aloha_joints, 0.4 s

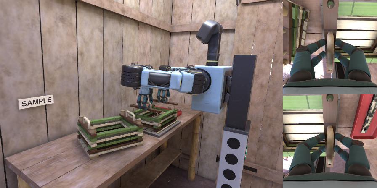R joints 91 43 -86 120 -87 94 -13, 389 -115 153, 0 0 -100, -1 -100 0, 20, tips 19 -18 130, 19 18 131, -19 18 131, -19 -19 130. L joints 96 45 -91 120 -85 91 -15, 392 125 153, 0 0 -100, 0 -100 0, 20, tips 19 19 130, 19 -17 130, -19 -17 131, -19 19 131. Torso joints 639. Base. Camera -173 1026 437, 54 -82 -19, -83 -56 4
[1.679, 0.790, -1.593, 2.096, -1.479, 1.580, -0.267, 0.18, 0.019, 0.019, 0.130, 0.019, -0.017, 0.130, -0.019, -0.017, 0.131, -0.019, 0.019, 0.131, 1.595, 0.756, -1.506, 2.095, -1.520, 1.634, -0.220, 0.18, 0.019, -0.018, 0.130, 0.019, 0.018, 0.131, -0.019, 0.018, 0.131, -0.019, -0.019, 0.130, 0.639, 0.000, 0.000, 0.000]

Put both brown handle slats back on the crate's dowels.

[1.672, 0.791, -1.598, 2.098, -1.486, 1.574, -0.275, 0.05, 0.019, 0.005, 0.125, 0.019, 0.004, 0.121, -0.019, 0.005, 0.121, -0.019, -0.003, 0.121, 1.587, 0.760, -1.512, 2.095, -1.530, 1.627, -0.232, 0.05, 0.019, -0.004, 0.125, 0.019, -0.006, 0.120, -0.019, -0.005, 0.121, -0.019, 0.004, 0.121, 0.639, 0.000, 0.000, 0.000]
